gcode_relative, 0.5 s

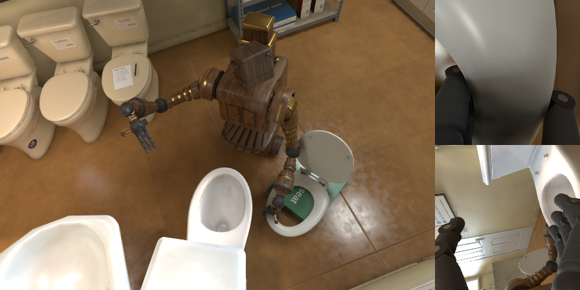R 599 -325 744, 52 82 -22, -9 -20 -97, 116, tips 0 -68 145, 23 66 147, 0 65 147, -23 66 147. L 506 336 36, 15 -13 -98, 41 -89 18, 10, tips 0 16 142, 23 -9 145, 0 -12 145, -23 -19 145. Camera 1054 462 2027, -39 -30 -87, -43 90 -12

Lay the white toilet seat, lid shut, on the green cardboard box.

T1 G91 G1 X0.0 Y0.0 Z0.0 A0.0 B0.0 C0.0 S115.8
T2 G91 G1 X-0.2 Y-0.2 Z-0.3 A0.0 B0.0 C0.0 S19.2
T2 M100 (thumb) 0.0 7.1 0.3
T2 M100 (index) 0.0 -9.9 0.2
T2 M100 (middle) 0.0 -7.0 0.6
T2 M100 (ring) 0.0 -6.1 0.3
